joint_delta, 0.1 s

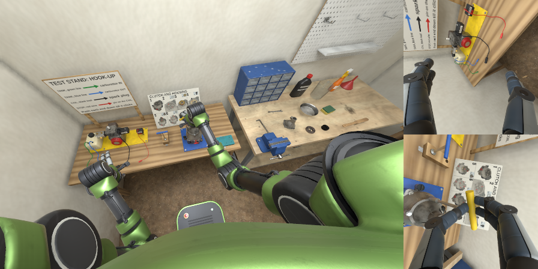R joints -17 19 93 3 -98 -11, 670 -13 1140, 71 39 -59, 52 29 81, 7, tips 0 -11 145, 12 13 146, -12 13 146. L joints 26 -15 134 0 -109 0, 425 385 1148, 69 33 -65, -58 -28 -76, 126, tips 0 75 145, 12 -74 147, -12 -74 147. Torso joints 842. Base. Head -12 58. Camera 100 -14 1834, 52 -11 -85, -21 -98 0

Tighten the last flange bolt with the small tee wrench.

R420522467417504853493t500526485i500478489m500479490 L500501499500500500500 B500500500
